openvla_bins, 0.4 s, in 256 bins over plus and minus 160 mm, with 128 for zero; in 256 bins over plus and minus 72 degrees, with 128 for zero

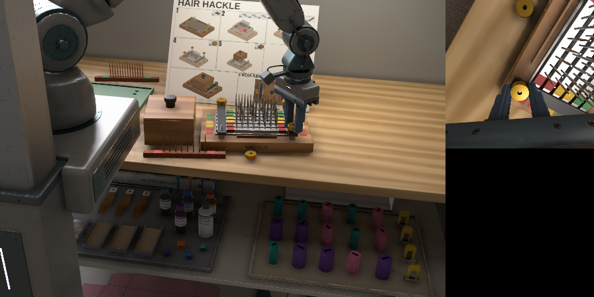R 174 -57 1421, -1 87 50, -56 -42 71, 26. Base. Camera 716, 2 -87 -49

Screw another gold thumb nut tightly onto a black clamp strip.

129 128 128 126 207 174 0 128 128 128
